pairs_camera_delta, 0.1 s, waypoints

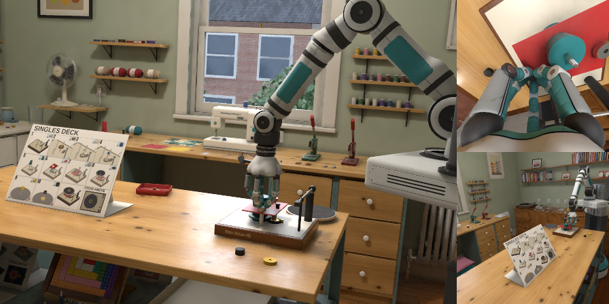R 105 156 1579, -5 98 17, 99 8 -15, 15, tips 0 -16 146, 13 -3 146, 10 11 146, -7 14 147, -13 -8 147. Base. Camera 538, 5 -98 -17

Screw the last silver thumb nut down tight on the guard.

position x=+0 y=+0 z=+0 rotation rx=+0.0 ry=+0.2 rz=+0.0 grip=-1 thumb thumb_x=+0 thumb_y=-1 thumb_z=+0 index index_x=+3 index_y=+0 index_z=+1 middle middle_x=-2 middle_y=+3 middle_z=+0 ring ring_x=-4 ring_y=-1 ring_z=+0 little little_x=-1 little_y=+1 little_z=+0 | base forward=+0 left=+0 turn_left=+0.0
